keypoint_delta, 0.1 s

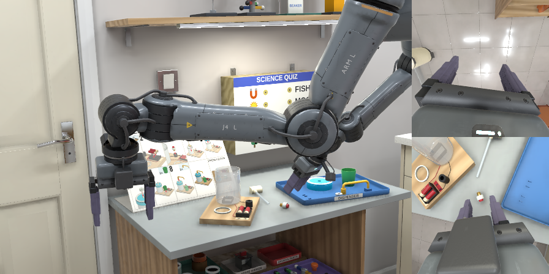R 267 493 1571, -46 82 33, 68 9 73, 43. L -178 341 947, -6 99 15, 96 1 28, 94. Base. Camera 570, -1 20 98, 100 4 0

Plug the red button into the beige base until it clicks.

R509505497492493498479485509 L500500500 B500500500
